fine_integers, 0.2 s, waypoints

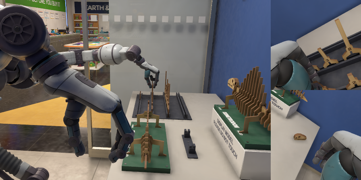R 652 -519 249, 0 -1 -100, 100 0 0, 50, tips 22 23 153, 30 93 155, 6 94 154. L 770 545 103, 6 1 -100, -98 -21 -6, 0, tips 21 -46 153, 25 -68 155, 9 -54 85. Base. Camera 754 -917 489, -6 96 -28, 100 7 1
65179,-51871,24865,22138,22193,-95,5022,2153,2285,15290,2968,9336,15473,599,9358,15401,77019,54537,10257,-24068,19438,-582,0,2122,-4633,15263,2460,-6795,15483,888,-5405,8481,0,0,0

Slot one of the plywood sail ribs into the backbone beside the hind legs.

65169,-51880,24869,22138,22193,-92,5027,2171,2274,15288,2964,9350,15473,600,9366,15396,76974,54513,11783,-24077,19438,-571,0,2210,-5300,15080,2567,-6097,15263,888,-5394,8138,15,-5,0
